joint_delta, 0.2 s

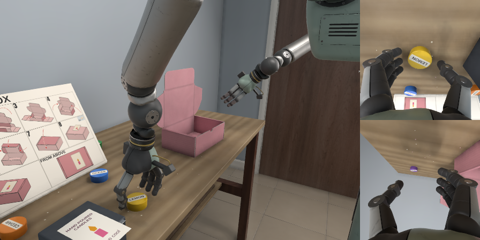R joints 56 67 -99 127 0 -56 -14, 520 -237 155, 74 6 -67, -25 95 -19, 73, tips 0 -46 145, 23 45 147, 0 44 147, -23 44 147. L joints 75 81 -116 105 -41 -15 21, 391 479 35, 16 1 -99, -6 100 0, 75, tips 0 48 145, 23 -46 147, 0 -45 147, -23 -46 147. Torso joints 845. Base. Camera -56 865 423, 59 -75 -30, -78 -63 2

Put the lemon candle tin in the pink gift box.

R500500499501502500498501t500499500i500500500m500500500r500500500 L482486496483524501497501t500500500i500500500m500500500r500500500 B500500500
